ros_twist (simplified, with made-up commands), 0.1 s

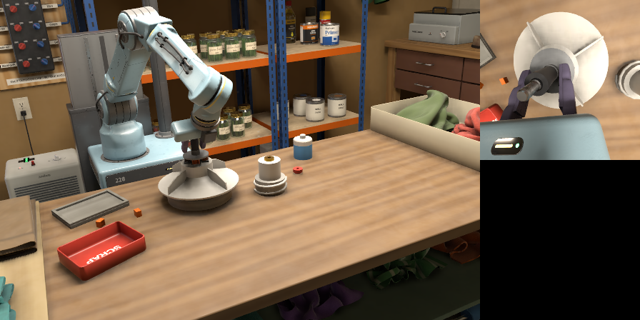R 553 116 145, -57 1 -82, 0 100 1, 37. Base. Camera 1591 -224 521, -86 37 -37, 42 91 -6

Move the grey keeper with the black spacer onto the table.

twist: {linear: {x: -0.002, y: -0.010, z: -0.020}, angular: {x: 0.00, y: 0.00, z: 0.00}}
gripper: {position: 0.037}
cmd_vel: {linear: {x: 0.000, y: 0.000}, angular: {z: 0.00}}
